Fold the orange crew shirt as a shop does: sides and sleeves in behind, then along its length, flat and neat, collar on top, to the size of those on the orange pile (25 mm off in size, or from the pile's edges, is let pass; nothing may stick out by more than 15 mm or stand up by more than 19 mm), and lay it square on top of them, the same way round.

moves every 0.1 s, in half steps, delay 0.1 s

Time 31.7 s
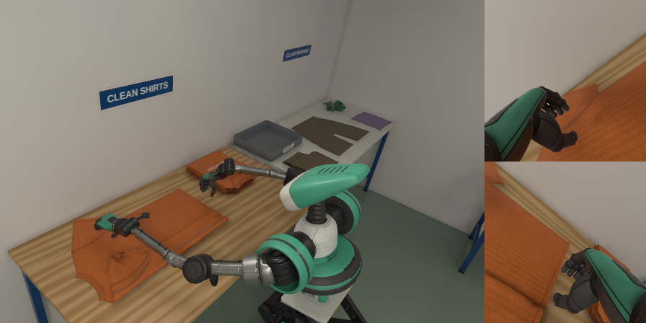C531 R489765604500600500422500563042t515518625i521575625m504575625r488576622l472578609e593728598 L390775536471593524572537441042t515481625i521425626m504425626r488424621l473423609e491744464

L517490484497506497500
L522488479495510495500
L524490479495510495500
L524488479496510493500
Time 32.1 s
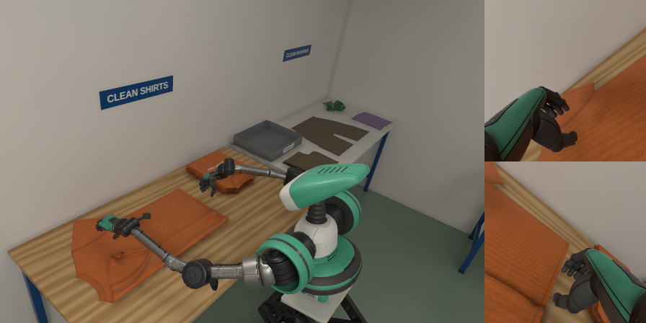C531 R489765604500600500422500563042t515518625i521575625m504575625r488576622l472578609e593728598 L393774532475594523570534437042t515481625i521425626m504425626r488424621l473423609e491746460

L526490478494512492500
L529490476494514492500e496500466
L532492473492514492500
L535496470490514491500
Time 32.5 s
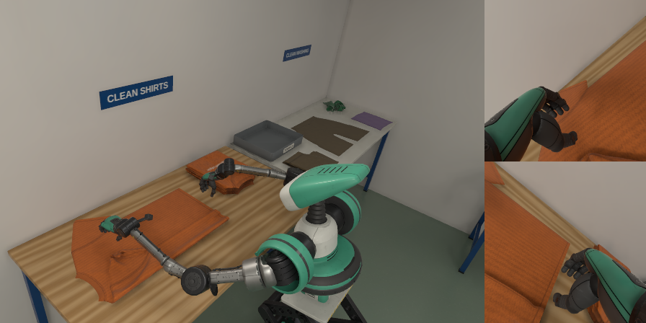C531 R489765604500600500422500563042t515518625i521575625m504575625r488576622l472578609e593728598 L399772528481596520566528430042t515481625i521425626m504425626r488424621l473423609e491747454

L537494470490516491500
L537496468490518491500
L537498468490518491500
L542502467488520491500
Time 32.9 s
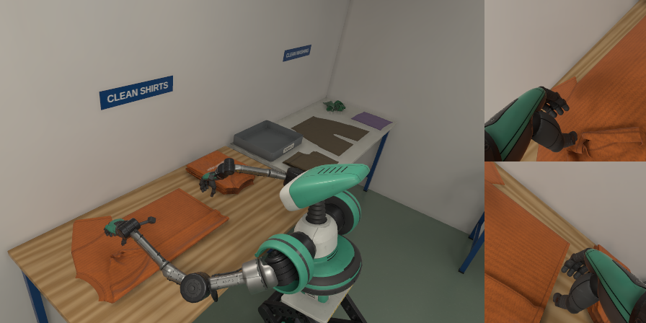C531 R489765604500600500422500563042t515518625i521575625m504575625r488576622l472578609e593728598 L406771521488598515559519421042t515481625i521425626m504425626r488424621l473423609e491748447

L543508468486522490500
L542512467484522490500
L541516471486522490500
L536520472487518493500
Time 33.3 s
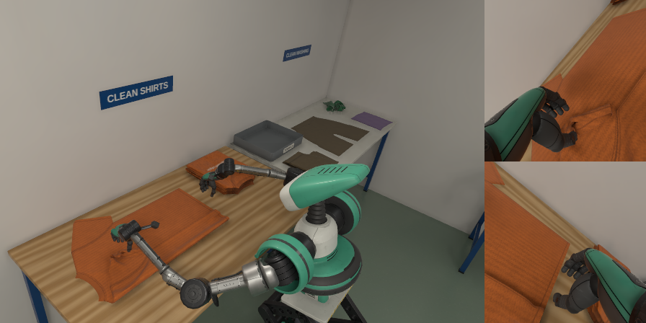C531 R489765604500600500422500563042t515518625i521575625m504575625r488576622l472578609e593728598 L415773514496600507547508412042t515481625i521425626m504425626r488424621l473423609e492748441

L531522477489514493500
L525522482493510496500
L520522487495508497500
L515528489
